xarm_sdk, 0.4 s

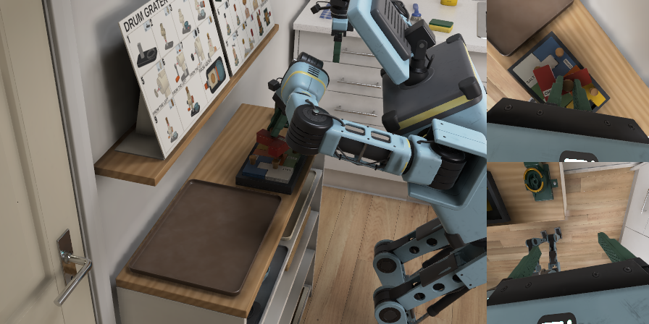R 359 -341 236, 0 0 -100, 0 -100 0, 110. L 516 21 124, 40 21 -89, 47 -88 0, 19. Base. Camera 340 1582 1010, 14 -83 -54, -98 -17 1
right.set_servo_cartesian([358.7, -341.3, 236.0, 179.9, 0.0, 0.0])
right.set_gripper_position(850)
left.set_servo_cartesian([516.4, 20.8, 124.1, -179.9, -26.9, 28.1])
left.set_gripper_position(151)
base.move(0.0, 0.0, 0.0)

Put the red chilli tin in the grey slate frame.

right.set_servo_cartesian([358.6, -340.9, 236.4, 179.9, -0.1, 0.0])
left.set_servo_cartesian([480.7, -68.1, 118.4, -180.3, -27.2, 46.2])
left.set_gripper_position(0)
base.move(0.1, 0.2, 0.0)
